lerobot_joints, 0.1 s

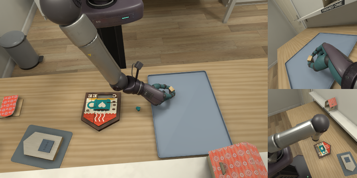R joints 17 76 19 104 -83 -49 69, 448 224 69, -33 81 -49, 93 38 1, 9, tips 15 30 124, 15 64 125, 7 45 63, -10 43 56, -22 42 50. Torso joints 813. Base. Camera 856 9 750, -55 7 -83, 19 98 -4
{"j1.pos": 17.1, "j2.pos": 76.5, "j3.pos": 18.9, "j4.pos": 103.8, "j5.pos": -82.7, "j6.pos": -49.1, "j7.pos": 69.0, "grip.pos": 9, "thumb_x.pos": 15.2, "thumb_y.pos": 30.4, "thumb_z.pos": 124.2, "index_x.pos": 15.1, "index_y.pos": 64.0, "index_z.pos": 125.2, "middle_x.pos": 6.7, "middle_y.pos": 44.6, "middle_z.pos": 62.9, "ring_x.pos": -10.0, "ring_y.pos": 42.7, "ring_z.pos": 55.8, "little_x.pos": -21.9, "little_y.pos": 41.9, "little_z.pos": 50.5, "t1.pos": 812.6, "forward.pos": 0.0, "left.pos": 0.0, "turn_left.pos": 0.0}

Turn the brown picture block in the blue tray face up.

{"j1.pos": 17.0, "j2.pos": 76.4, "j3.pos": 18.5, "j4.pos": 103.7, "j5.pos": -82.4, "j6.pos": -48.6, "j7.pos": 68.2, "grip.pos": 0, "thumb_x.pos": 15.2, "thumb_y.pos": 39.4, "thumb_z.pos": 121.2, "index_x.pos": 16.4, "index_y.pos": 55.3, "index_z.pos": 123.0, "middle_x.pos": 6.7, "middle_y.pos": 44.7, "middle_z.pos": 62.9, "ring_x.pos": -10.1, "ring_y.pos": 42.9, "ring_z.pos": 55.8, "little_x.pos": -21.5, "little_y.pos": 41.9, "little_z.pos": 50.3, "t1.pos": 812.7, "forward.pos": -0.2, "left.pos": 0.1, "turn_left.pos": 0.0}
